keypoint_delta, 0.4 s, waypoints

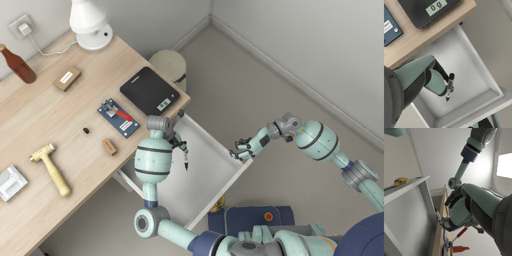R 175 1077 345, -76 63 14, -42 -32 -85, 37, tips 15 21 125, 23 72 125, 6 73 125, -10 40 66. L -20 1133 358, 61 66 -45, 44 -75 -50, 2, tips 16 -35 124, 16 -59 125, 7 -45 63, -10 -43 56. Camera 2031, 1 93 37, 100 -1 0

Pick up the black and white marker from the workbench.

R457525489514523471489482507t500500500i500500500m501500500r500500500 L564516520506485490510480482t501489497i501510497m500501500r500500501
